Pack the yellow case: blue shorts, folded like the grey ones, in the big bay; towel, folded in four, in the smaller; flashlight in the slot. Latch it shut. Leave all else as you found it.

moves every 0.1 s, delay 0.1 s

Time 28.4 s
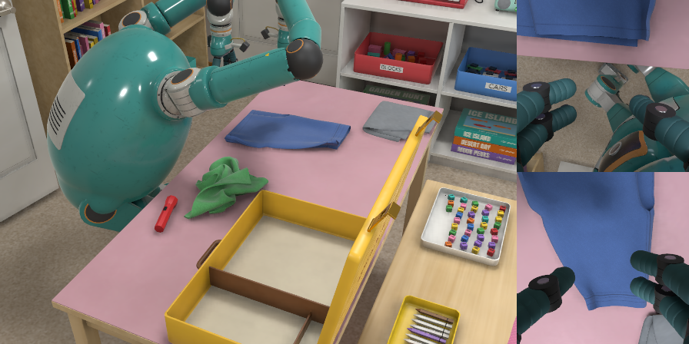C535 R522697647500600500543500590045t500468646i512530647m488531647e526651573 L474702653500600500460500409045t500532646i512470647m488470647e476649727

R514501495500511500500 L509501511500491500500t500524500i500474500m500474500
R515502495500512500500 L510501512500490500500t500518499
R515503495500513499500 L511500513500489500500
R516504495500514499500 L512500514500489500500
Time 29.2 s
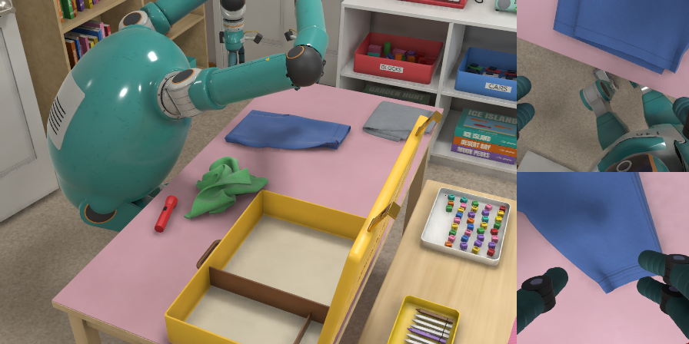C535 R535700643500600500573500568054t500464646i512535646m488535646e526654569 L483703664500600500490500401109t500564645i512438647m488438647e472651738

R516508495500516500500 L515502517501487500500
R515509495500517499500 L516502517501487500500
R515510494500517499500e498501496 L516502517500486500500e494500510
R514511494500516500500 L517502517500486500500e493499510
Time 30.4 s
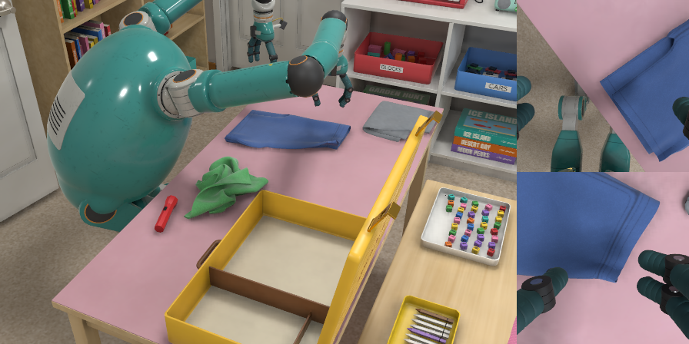C535 R552714637500600500600500500054t500464646i512535646m488535646e527659566 L505706686500600500549500413109t500564645i512438647m488438647e466654749

R507514498500516500500 L518503517500487500500
R505514499500516500500e500501499 L518503516500487500500
R505514499500515499500 L518502516500487500500
R504514499500511499500 L517502516500487499500
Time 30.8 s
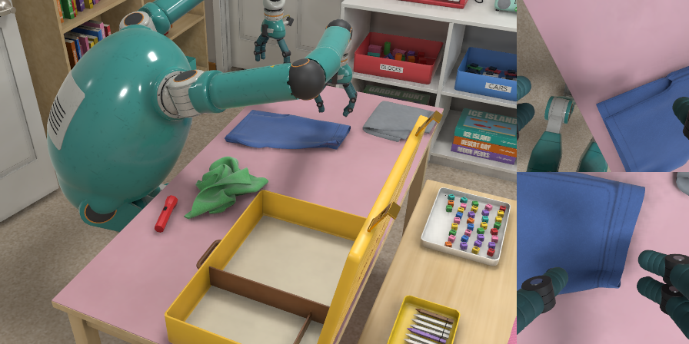C535 R555720636500600500597500475054t500464646i512535646m488535646e527660566 L513707693499600499566500425109t500564645i512438647m488438647e466656751

R503516499500507500500 L517503515501486499500
R503518499500504500500 L517504514501486500500e501499498
R503518499500503500500 L517504513500487500500
R502518499500503500500 L517503513500488499500
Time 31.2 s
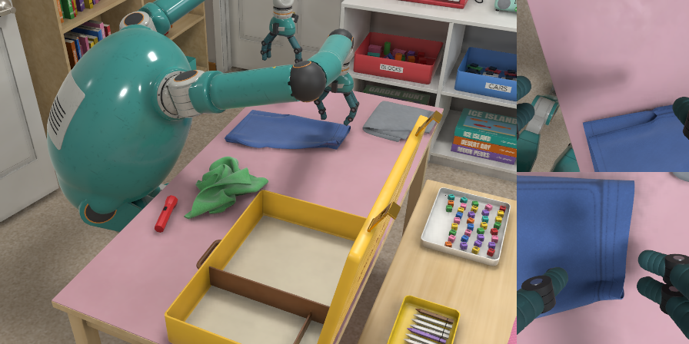C535 R557728636500600499593499463054t500464646i512535646m488535646e528663567 L521709701499600500581500441109t500564645i512438647m488438647e466657750

R502518499501503500500 L516503512500489500500
R501517499501502500500 L514503511500489500500
R501515499500502500500 L512503510500491500500
R500509500 L508501506500495499500
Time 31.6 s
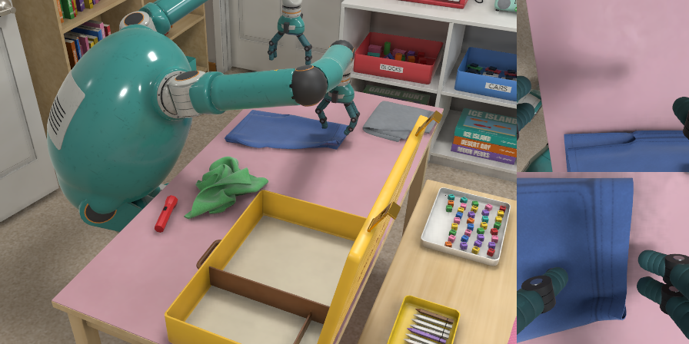C535 R558735635500600500591500459054t500464646i512535646m488535646e529665566 L528710706500600499590500456109t500564645i512438647m488438647e468658749

hold
R500500500
R500500500
hold
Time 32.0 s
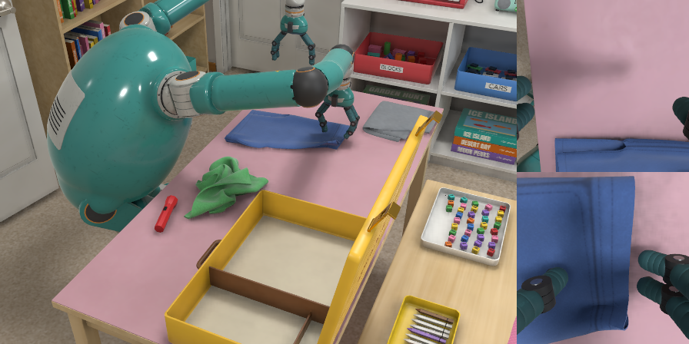C535 R558737635500600500591500459054t500464646i512535646m488535646e529666567 L529710707500600499591500458109t500564645i512438647m488438647e468658749

R500503500501500501500
R501506500502500503500
R501508500502501504500
R501509500502501505500
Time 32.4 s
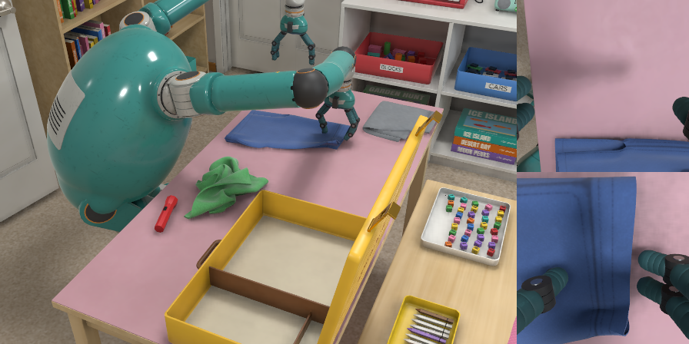C535 R558739635497600502591504458054t500464646i512535646m488535646e530667567 L529710707500600499591499458109t500564645i512438647m488438647e468658749

R500508500502500505500
R500507500502500504500
R500506500
hold
